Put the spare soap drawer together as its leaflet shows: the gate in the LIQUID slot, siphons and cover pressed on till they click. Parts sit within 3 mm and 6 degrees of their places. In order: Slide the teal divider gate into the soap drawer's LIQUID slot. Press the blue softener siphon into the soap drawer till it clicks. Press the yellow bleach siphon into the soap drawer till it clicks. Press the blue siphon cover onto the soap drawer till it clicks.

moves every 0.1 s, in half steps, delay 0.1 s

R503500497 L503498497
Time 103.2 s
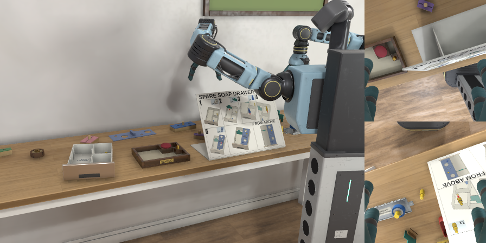C519 R637587654500600500400500491112t519434631i519566631m481566631r481434631e712546653 L533582657500600500600500509112t519566631i519434631m481434631r481566631e526542582

R501494499 L503492497
R501480499e499482501 L503480497e501480501
R501460499e500464500 L501462499e501462501
R503444497e500448500 L501444499e503446503
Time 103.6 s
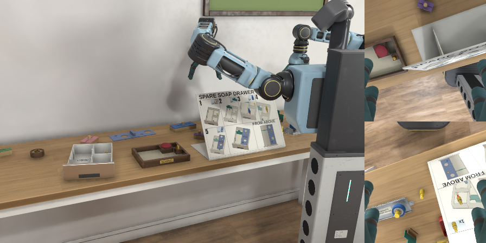C519 R636585655500600500400500491112t519434631i519566631m481566631r481434631e712545653 L533580657500600500600500509112t519566631i519434631m481434631r481566631e527542582

R503438497e499444499 L503436497e503442503
R503440497e499446499 L503438497e503444503
R503446497e499450501 L503444497e501448501
R503452497e499452501 L501452499e499450501
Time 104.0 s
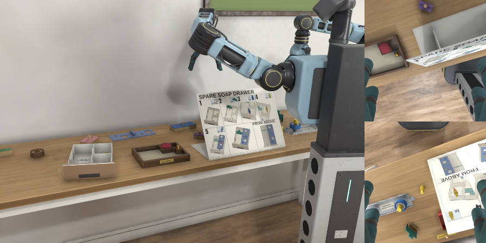C519 R637575654500600500400500491112t519434631i519566631m481566631r481434631e712536653 L533570657500600500600500509112t519566631i519434631m481434631r481566631e527532582

R501464499e500458503 L501464499e496458501
hold
hold
hold
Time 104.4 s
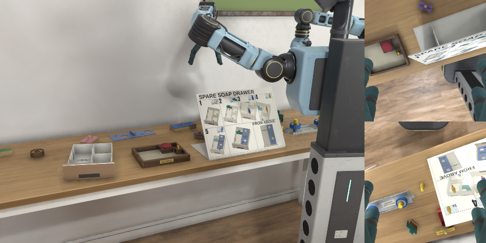C519 R636569654500600500400500491112t519434631i519566631m481566631r481434631e712528653 L533565657500600500600500509112t519566631i519434631m481434631r481566631e526525582

hold
hold
R518518507500496500500t500503500i500497500m500497500r500503500 Lt500497500i500504500m500504500r500496500
R534540520500490500500t500512500i500488500m500488500r500512500 Lt500488500i500512500m500512500r500488500
R553568535500484500500 Lt500488500i500512500m500512500r500488500
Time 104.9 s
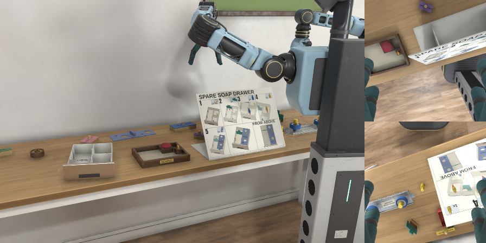C519 R638571655500600500401500489112t519436631i519564631m481564631r481436631e712529653 L533565657500600500600500509112t519564631i519436631m481436631r481564631e526525582

R566584542500480500500t500511500i500489500m500489500r500511500 L504498499t500489500i500511500m500511500r500489500
R573594546500478500500t500511499i500490499m500490499r500510499e568554501 Lt500489500i500511500m500511500r500489500
R574596548500476500500t500511500i500489500m500489500r500511500e568554495 Lt500489500i500511500m500511500r500489500
R574596548501476499500t500511500i500489500m500489500r500511500e564550491 Lt500489500i500511500m500511500r500489500
